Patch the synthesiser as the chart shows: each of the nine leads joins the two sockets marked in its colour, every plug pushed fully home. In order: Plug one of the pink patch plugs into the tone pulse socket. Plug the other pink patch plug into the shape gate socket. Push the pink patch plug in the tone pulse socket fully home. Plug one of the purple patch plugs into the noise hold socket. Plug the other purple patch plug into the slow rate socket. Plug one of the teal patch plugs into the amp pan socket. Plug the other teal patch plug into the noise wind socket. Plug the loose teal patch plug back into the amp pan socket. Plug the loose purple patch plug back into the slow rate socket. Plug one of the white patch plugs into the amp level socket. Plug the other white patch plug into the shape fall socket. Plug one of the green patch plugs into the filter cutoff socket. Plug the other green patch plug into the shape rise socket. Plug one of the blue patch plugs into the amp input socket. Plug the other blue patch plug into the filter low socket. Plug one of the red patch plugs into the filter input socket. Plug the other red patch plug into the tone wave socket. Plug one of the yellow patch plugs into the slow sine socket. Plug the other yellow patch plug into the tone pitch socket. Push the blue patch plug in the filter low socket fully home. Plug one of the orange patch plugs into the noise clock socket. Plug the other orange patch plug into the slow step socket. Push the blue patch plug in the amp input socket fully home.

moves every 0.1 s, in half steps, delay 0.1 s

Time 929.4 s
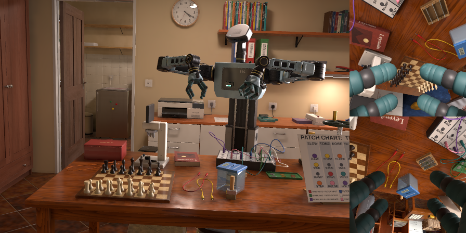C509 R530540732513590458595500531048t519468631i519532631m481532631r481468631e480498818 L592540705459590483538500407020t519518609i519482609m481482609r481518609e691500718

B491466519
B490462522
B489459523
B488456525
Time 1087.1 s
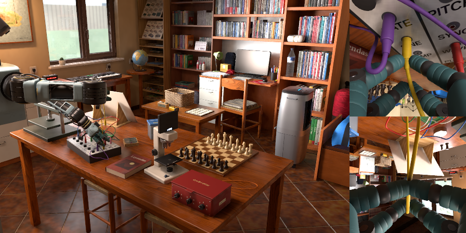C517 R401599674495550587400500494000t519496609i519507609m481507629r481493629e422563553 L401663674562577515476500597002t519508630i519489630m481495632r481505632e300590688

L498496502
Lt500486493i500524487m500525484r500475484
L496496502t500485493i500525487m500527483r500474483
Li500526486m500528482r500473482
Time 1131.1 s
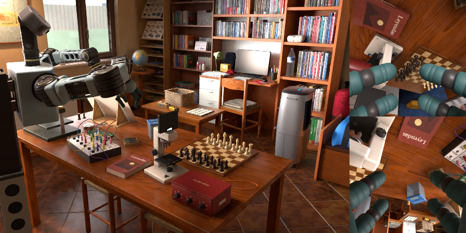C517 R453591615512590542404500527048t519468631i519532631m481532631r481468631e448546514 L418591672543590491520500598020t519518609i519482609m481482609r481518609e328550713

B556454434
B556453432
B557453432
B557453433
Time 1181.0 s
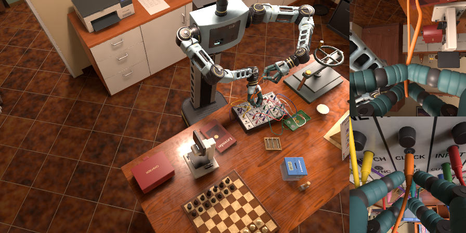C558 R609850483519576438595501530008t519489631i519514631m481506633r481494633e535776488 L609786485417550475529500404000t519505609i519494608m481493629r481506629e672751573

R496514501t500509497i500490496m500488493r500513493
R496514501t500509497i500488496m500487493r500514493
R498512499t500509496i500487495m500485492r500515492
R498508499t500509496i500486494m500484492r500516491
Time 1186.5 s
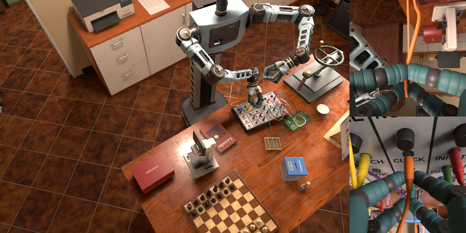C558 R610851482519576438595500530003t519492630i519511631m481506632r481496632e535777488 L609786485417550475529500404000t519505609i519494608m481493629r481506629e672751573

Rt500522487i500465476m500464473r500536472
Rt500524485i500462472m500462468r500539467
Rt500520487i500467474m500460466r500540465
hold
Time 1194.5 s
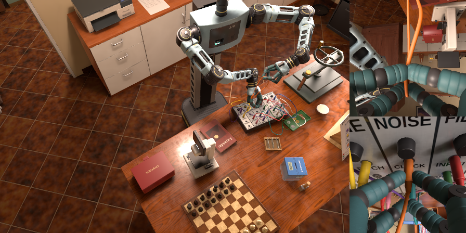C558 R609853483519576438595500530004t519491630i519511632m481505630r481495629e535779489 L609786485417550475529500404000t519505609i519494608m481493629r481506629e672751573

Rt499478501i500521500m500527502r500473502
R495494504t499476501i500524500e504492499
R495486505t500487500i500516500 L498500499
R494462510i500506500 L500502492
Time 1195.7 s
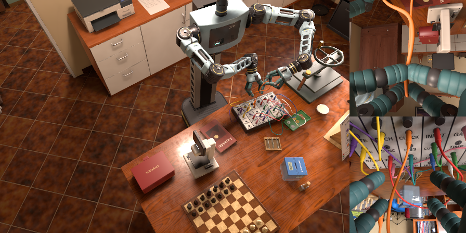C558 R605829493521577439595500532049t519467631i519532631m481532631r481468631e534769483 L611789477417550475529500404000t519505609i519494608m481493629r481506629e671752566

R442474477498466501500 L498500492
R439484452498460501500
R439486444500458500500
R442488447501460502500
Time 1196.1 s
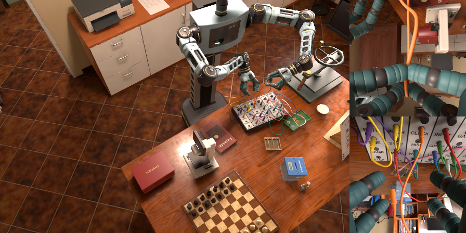C558 R596825490532576444587500550049t519467631i519532631m481532631r481468631e524763475 L611789475417550475529500404000t519505609i519494608m481493629r481506629e671752564

R448488454501464502500
R465492470500476500500
R481496484500488500500
hold
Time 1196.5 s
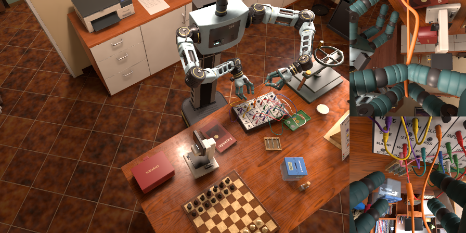C558 R589823483542576451576500565048t519467631i519532631m481532631r481468631e507757468 L611789475417550475529500404000t519505609i519494608m481493629r481506629e671752564

hold
hold
hold
hold
hold
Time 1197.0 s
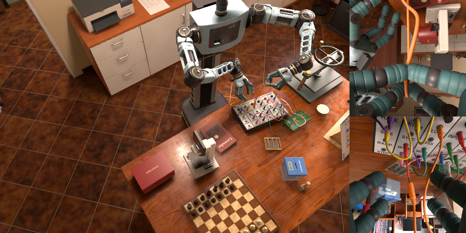C558 R589823482542576451575500566048t519467631i519532631m481532631r481468631e506757468 L612789475417550475529500404000t519505609i519494608m481493629r481506629e671752564

L495498504
L495498505
hold
L497498503
hold
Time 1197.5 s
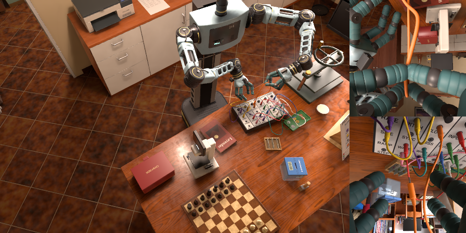C558 R589823482542576451575500566048t519467631i519532631m481532631r481468631e506757468 L611789476417550475529500404000t519505609i519494608m481493629r481506629e671752564

hold
R515498494491500511500t500511500i500490500m500495500r500505500
R531498485482500519500
R545498475481500522500t500505500i500495500m500495500r500505500e573486517
R547498468484500517500t500503500i500496500m500494500r500505500e558486515
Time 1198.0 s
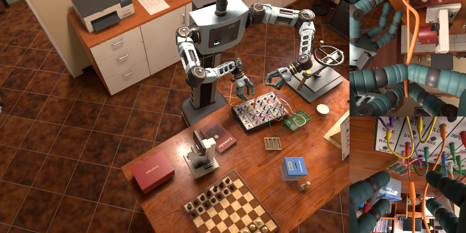C558 R591823481539576448575506566035t519475631i519526631m481529631r481471631e510756469 L611789475417550475529500404000t519505609i519494608m481493629r481506629e671752564

R543498461m500494500r500506500
R538498456t500504499i500495499m500495499r500506499
R531498460t500511497i500483495m500484495r500517495
R523498469t500499500i500500501m500499500r500501500
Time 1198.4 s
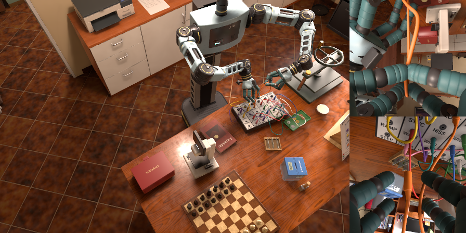C558 R599823475532575443574517565027t519478631i519522631m481523631r481477631e518755471 L611789476417550475529500404000t519505609i519494608m481493629r481506629e671752564

R514498484t500497501i500504501
R506498492
hold
hold
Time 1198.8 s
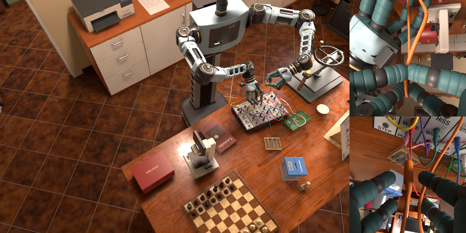C558 R602823471533575443574517565025t519479631i519520631m481520631r481479631e519755472 L611789475417550475529500404000t519505609i519494608m481493629r481506629e671752564

hold
hold
R500500500
hold
hold
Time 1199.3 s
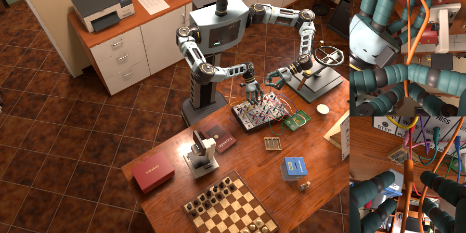C558 R602823470533575443574517565027t519479631i519522631m481521631r481478631e519755472 L611789476417550475529500404000t519505609i519494608m481493629r481506629e671752564

hold
R497498503
R495498504
hold
hold
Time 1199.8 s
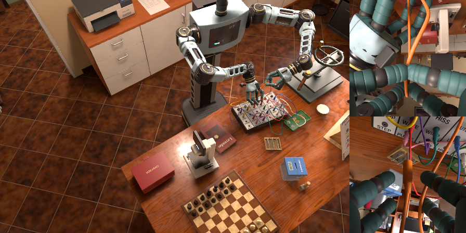C558 R602823471533575443574517565027t519479631i519522631m481521631r481478631e519755472 L611789476417550475529500404000t519505609i519494608m481493629r481506629e671752564

R496498501
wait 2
Rt500504500i500496500m500495500r500505500
R498498501
Rt500505500i500496500m500495500r500505500
Rt500504500i500496500m500495500r500505500
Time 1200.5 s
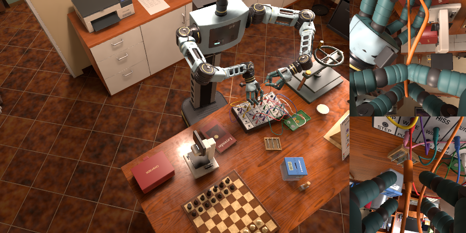C558 R602823471533575443574517565022t519481631i519519631m481519631r481481631e519755472 L611789476417550475529500404000t519505609i519494608m481493629r481506629e671752564

Rt500504500i500496500m500495500r500505500
Rt500505500i500496500m500495500r500505500
Rt500504500i500496500m500495500r500505500
Rt500505500i500496500m500495500r500505500
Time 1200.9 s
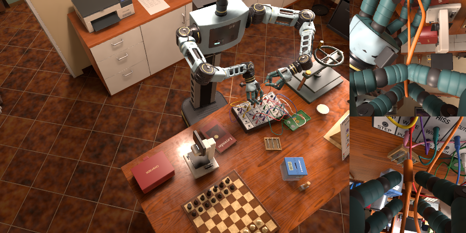C558 R602823471533575443574517565012t519487631i519515631m481513631r481487631e519755472 L611789476417550475529500404000t519505609i519494608m481493629r481506629e671752564

Rt500505500i500496500m500494500r500505500
Rt500499500i500501500m500494500r500505500
Rt500499500m500494500r500505500
Rm500494500r500505500
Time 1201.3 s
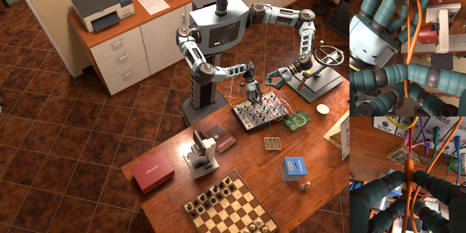C558 R602823471533575443574517565008t518490632i519514632m481508632r481492631e519755472 L611789476417550475529500404000t519505609i519494608m481493629r481506629e671752564

Rm500493499r500506500
Rt500502499i500499499m500496498r500503498
Rt500508497i500489496m500487493r500512494
Rt500513494i500481492m500478488r500521488
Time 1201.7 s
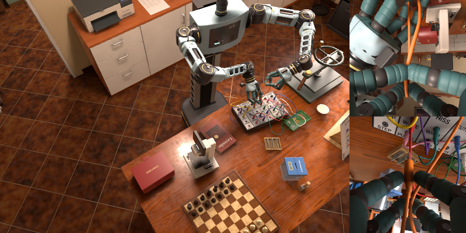C558 R602823471533575443574517565009t519489631i519514631m481506633r481493633e519755472 L611789476417550475529500404000t519505609i519494608m481493629r481506629e671752564

Rt500516492i500476488m500473483r500526484
Rm500474484
hold
hold
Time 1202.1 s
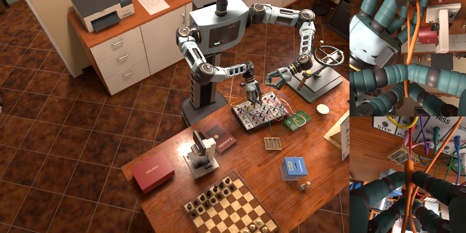C558 R602823471533575443574517565004t519492630i519512630m481505632r481495632e519755472 L611789476417550475529500404000t519505609i519494608m481493629r481506629e671752564

hold
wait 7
R495498495500494500500 L495500497
R492500488502484499500 L493502489
R491500475505472496500 L490506480
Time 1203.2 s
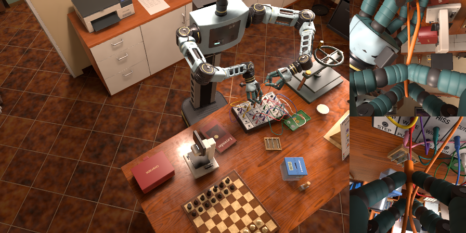C558 R602823470533575443574517565004t519492630i519512630m481505632r481495631e519755471 L611789475417550475529500404000t519505609i519494608m481493629r481506629e671752564

R489502468507462496500 L488510472
R488500464507458496500 L487512466
R487500462507456496500 L487512466
R488500464507454496500e443476489 L487512466
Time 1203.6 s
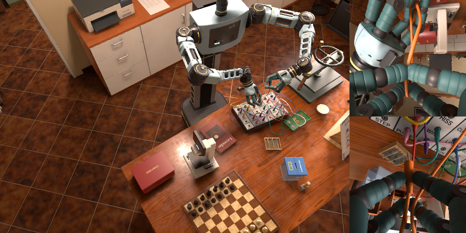C558 R601823466544576453561513578004t519492630i519512630m481505632r481495631e510753469 L610791471417550475529500404000t519505609i519494608m481493629r481506629e670753560

R488500464509454495500 L489512468
R487500462509454495500 L489512466
R487500462509454495500 L487512466
R487500462509454495500 L487512466
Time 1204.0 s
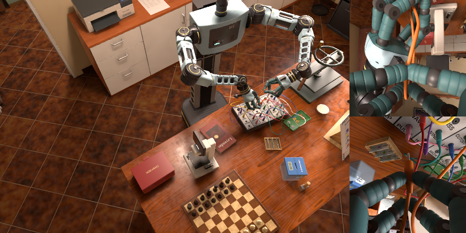C558 R600824460556577470538508592004t519492630i519512630m481505632r481495631e501749467 L608793465417550475529500404000t519505609i519494608m481493629r481506629e668755554

R487500460509454495500e490466501 L487512466
R488498458507458494500e492486500 L489514468
R493500458506460492500e482528497 L489516468
R492518465504468493500e479562500 L490526472
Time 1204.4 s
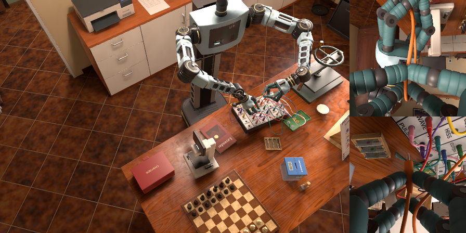C558 R598825454562578490513503599004t519492630i519512630m481505632r481495631e498744467 L607796459417550475529500404000t519505609i519494608m481493629r481506629e665756548

R492542477505476495500e486578502 L492540477
R491566488e499576504 L493554483
R495582495e513572509 L496564486
R496588501e518568512 L499564490
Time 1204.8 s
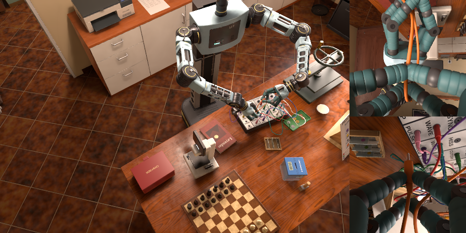C558 R598831450565576501497500600004t519492630i519512630m481505632r481495631e496754467 L605802455417550475529500404000t519505609i519494608m481493629r481506629e662759543

R497582505e518562514 L500562494
R495568505e514554513 L499554498
R495548504e509540510 L498540501
R495530504t500509496i500484493m500480489r500518490e506526507 L496526501
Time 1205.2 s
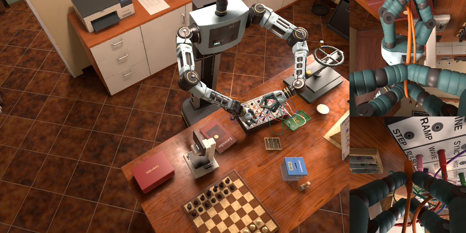C558 R598845449565576503497500600004t519492630i519512630m481505632r481495631e498764469 L606813453417550475529500404000t519505609i519494608m481493629r481506629e659764540

Rt500506498i500490496m500486493r500512494e505514503
L499504502
Rt500506498
hold
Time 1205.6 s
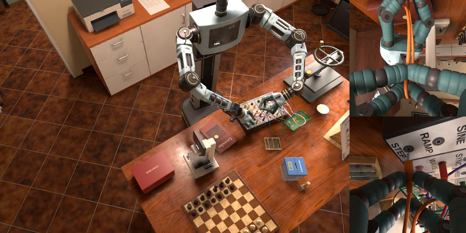C558 R597848450565576502497500600005t519491630i519513631m481506632r481495631e499767469 L605816453417550475529500404000t519505609i519494608m481493629r481506629e658766540

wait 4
R499498504 L501498502
hold
hold
hold
R498500501501502502500 L499500502
R499502498503504503500 L499502502
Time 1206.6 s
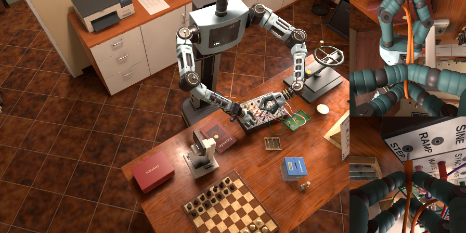C558 R597848450565576502497500600005t519491630i519512631m481506632r481495631e499767469 L606816453417550475529500404000t519505609i519494608m481493629r481506629e658766540

R499504498 L499504502
R498506501 L499506502
R499508502 L499508502
R499510502 L499508502
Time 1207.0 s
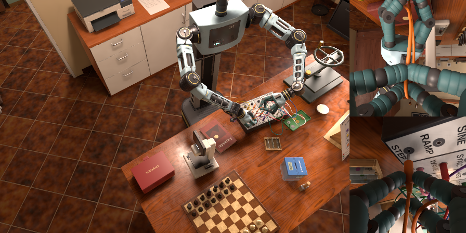C558 R597849449564577502498498600005t519491630i519512631m481506632r481495631e500767469 L606817453417550475529500404000t519505609i519494608m481493629r481506629e658766540

R499510502 L499510502
R499510502 L499510502
Rt500507497i500488495m500485492r500514493 L499508502
Rt500509496i500486494m500482491r500516492
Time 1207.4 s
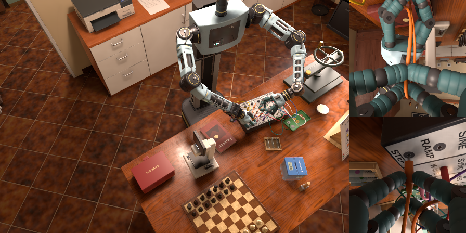C558 R597851449564577502499498600005t518491630i519512630m481506632r481495631e500768470 L606819453417550475529500404000t519505609i519494608m481493629r481506629e657767540

Rt500510495i500484493m500480489r500518490
Rt500511495i500481492m500478488r500521489
Rt500513494i500479490m500476486r500523487
Rt500514493i500477488m500474484r500525485
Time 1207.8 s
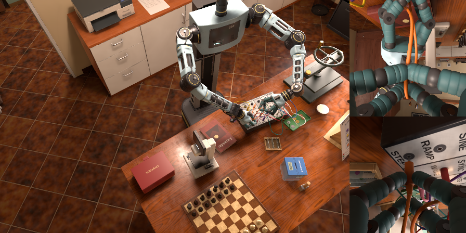C558 R597851449564577502499498600004t518492630i519512630m481505632r481495631e500769470 L606819453417550475529500404000t519505609i519494608m481493629r481506629e657768540

hold
R494502502
R494504502
R495506504
R497506503
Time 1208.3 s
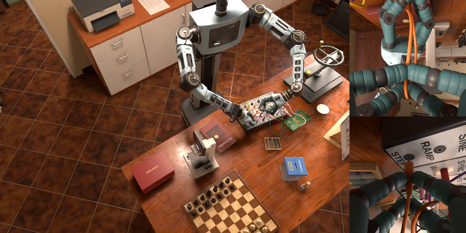C558 R597851449564577502499498600003t518492630i519512630m481505632r481495631e500769470 L606819453417550475529500404000t519505609i519494608m481493629r481506629e657768540

hold
hold
hold
hold
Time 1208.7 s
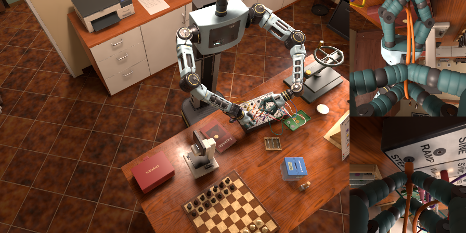C558 R597852449564577502499498600003t518492630i519512630m481505632r481495631e500769470 L606819453417550475529500404000t519505609i519494608m481493629r481506629e657768540

Rt500512494i500480490m500477486r500522487
Rt500504498i500490496m500491493r500509494
Rt500494501i500501500m500506498r500494499
Rt500491502i500505501m500512500r500488500
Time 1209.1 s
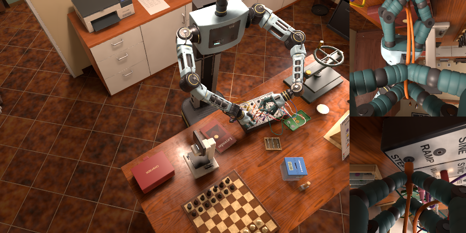C558 R597852449564577502499498600004t518492630i519512630m481505632r481495631e500769470 L606819453417550475529500404000t519505609i519494608m481493629r481506629e657768540

Rt501492501i500506501m500512500
Ri500505501m500511501
R499498504t500499500m500504500r500497500
Ri500501500
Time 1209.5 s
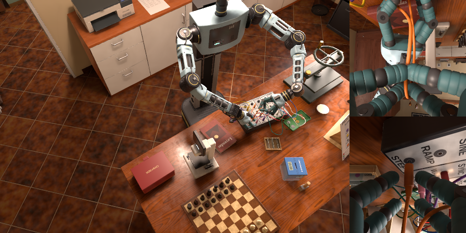C558 R597852449564577502499498600018t519483631i519516631m481517631r481484631e500770470 L606819453417550475529500404000t519505609i519494608m481493629r481506629e657768540

Rm500499500
R501496504
Rm500499500
R504494505
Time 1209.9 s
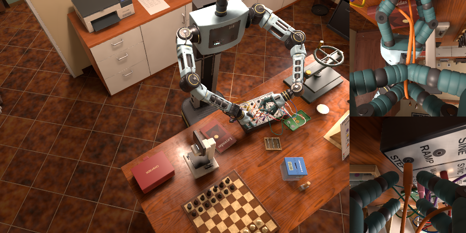C558 R597852450564577502499498600018t518483631i519517631m481518631r481483631e500769470 L606819453417550475529500404000t519505609i519494608m481493629r481506629e657768540

hold
hold
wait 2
R501498502t500505500i500495500m500495500r500505500
hold
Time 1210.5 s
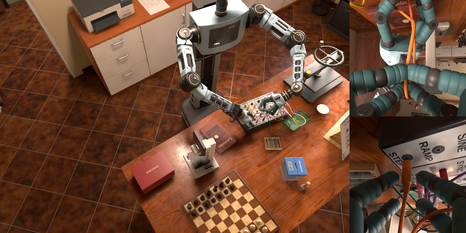C558 R597852450564577502499498600018t518483631i519517631m481517631r481483631e500769470 L606819453417550475529500404000t519505609i519494608m481493629r481506629e657768540

Rt500506500i500495500m500495500r500505500
Rt500506500i500495500m500495500r500505500
Rt500501500i500495500m500495500r500505500
Ri500500499m500495500r500505500
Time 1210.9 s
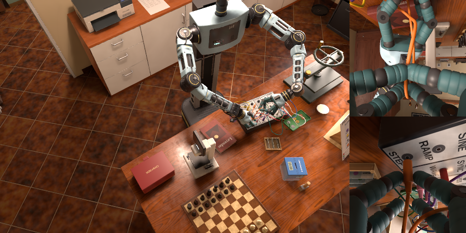C558 R598852450564577502499498600008t518489632i519513631m481512631r481489631e501769470 L606819453417550475529500404000t519505609i519494608m481493629r481506629e657768540

Ri500500499m500495500r500505500
R499498502m500495500r500505500
Rm500495500r500505500
Rm500494500r500506500
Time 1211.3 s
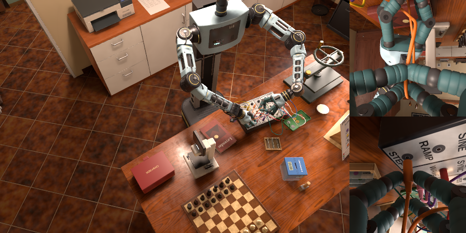C558 R598852450564577502499498600009t518488632i519514631m481507632r481494632e501769470 L606819453417550475529500404000t519505609i519494608m481493629r481506629e657768540

Rt500502500i500498500m500496499r500503499
Rt500508497i500489496m500488494r500512494
Rt500514494i500480491m500479488r500521488
Rt500518491i500475487m500474483r500527483
Rm500474484
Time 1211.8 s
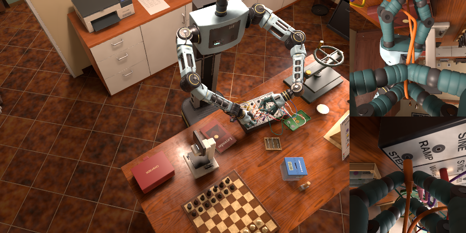C558 R598852450564577502499498600006t518490631i519512631m481506632r481495632e501769470 L606819453417550475529500404000t519505609i519494608m481493629r481506629e657768540

Rt500516492
R496496501
hold
hold
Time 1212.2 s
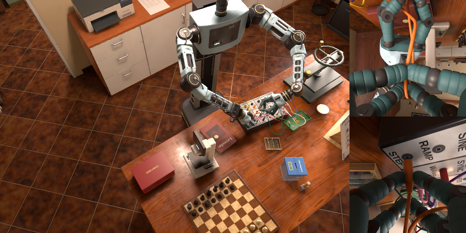C558 R598852450564577502499498600005t518491631i519512631m481505632r481495632e500769470 L606819453417550475529500404000t519505609i519494608m481493629r481506629e657768540

hold
hold
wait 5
R498498501
R498500501
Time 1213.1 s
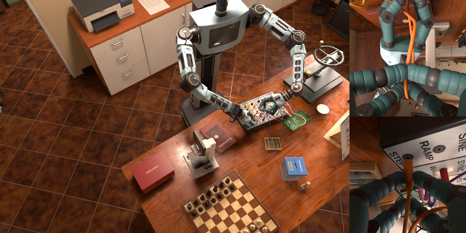C558 R598852450564577502499498600005t518491631i519512631m481505632r481495632e500769470 L606819453417550475529500404000t519505609i519494608m481493629r481506629e657768540

R496502501
hold
R496502501
R499502502
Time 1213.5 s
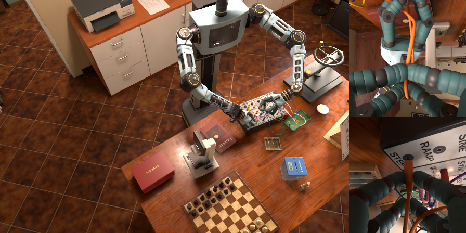C558 R597852450564577502499498600005t518491631i519512631m481505632r481495632e500769470 L606819453417550475529500404000t519505609i519494608m481493629r481506629e657768540

hold
hold
hold
R498502501t500522487i500466478m500466474r500535474
R499502498t500526484i500461472m500461468r500540467
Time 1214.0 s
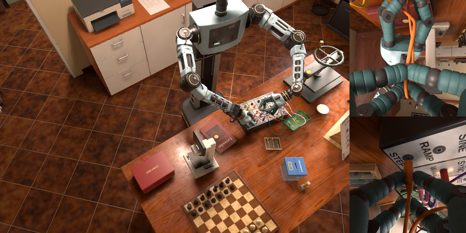C558 R597852450564577502499498600005t518491630i519512631m481505632r481495632e500769470 L606819453417550475529500404000t519505609i519494608m481493629r481506629e657768540

Rt500527483i500461471m500461467r500540466
Ri500460471
R498504501
R498506501
R498508501
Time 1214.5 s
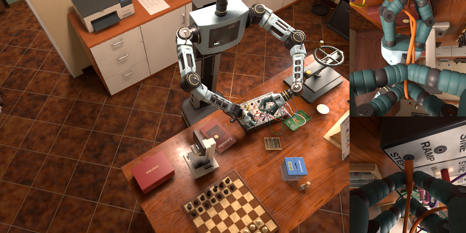C558 R598852449564577502499498600004t518492630i519512631m481505632r481496632e501770470 L606819453417550475529500404000t519505609i519494608m481493629r481506629e657768540

R498508501
R498510501
R498514499
R498516499
